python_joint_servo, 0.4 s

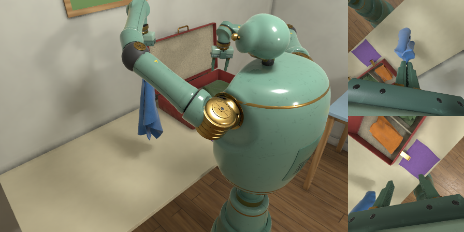R joints 101 58 -94 104 -121 107 53, 461 -301 418, 10 2 -99, -66 -75 -8, 59. L joints 120 19 -98 62 160 -130 41, 522 142 585, 0 1 -100, 76 64 1, 3. Torso joints 495. Base. Camera -373 741 1037, 63 -53 -57, -67 -74 -4
right.servo_j([1.768, 1.012, -1.633, 1.810, -2.115, 1.867, 0.928])
right.gripper.move(0.059)
left.servo_j([2.089, 0.323, -1.711, 1.076, 2.790, -2.277, 0.721])
left.gripper.move(0.003)
torso.move(0.495)
base.move(0.000, 0.000, 0.000)

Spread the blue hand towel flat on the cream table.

right.servo_j([1.746, 1.028, -1.617, 1.803, -2.075, 1.821, 0.839])
right.gripper.move(0.062)
left.servo_j([2.070, 0.329, -1.665, 1.086, 2.782, -2.313, 0.605])
left.gripper.move(0.000)
